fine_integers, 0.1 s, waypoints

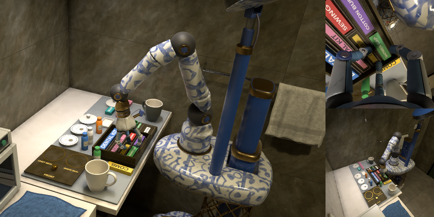R 327 126 912, -23 -5 -97, -48 88 7, 44, tips 0 -29 145, 29 16 147, -25 12 145. Base. Camera -69 1313 1798, 19 -85 -48, -95 -28 11
32720,12632,91186,7239,-28085,-108,4396,0,-2915,14529,2905,1635,14669,-2481,1178,14488,0,0,0

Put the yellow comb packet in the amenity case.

33114,19994,93295,3049,-30171,-246,8831,0,-5424,14684,4681,2677,14675,-4718,2670,14661,46,-36,1
